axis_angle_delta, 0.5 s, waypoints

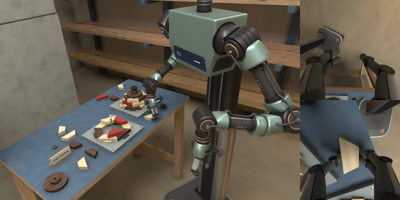R 158 -328 20, 0 0 -100, 2 100 0, 36, tips 0 -27 145, 12 27 146, -12 27 147. L 291 313 181, 0 0 -100, 91 41 0, 48, tips 0 33 146, 12 -32 147, -12 -32 147. Base. Camera 747 811 883, -39 -77 -50, -87 48 -6

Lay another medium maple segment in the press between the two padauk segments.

right position: 4.0 1.0 4.7; rotation: 0.00 0.00 -1.00 22.5; gripper: 2.1; thumb: 0.0 0.9 -0.2; index: 0.0 -0.7 -0.1; middle: 0.0 -0.8 -0.2
left position: 0.0 0.0 0.0; gripper: 4.8; thumb: 0.0 0.0 0.0; index: 0.0 0.0 0.0; middle: 0.0 0.0 0.0
base: 0.0 0.0 0.0
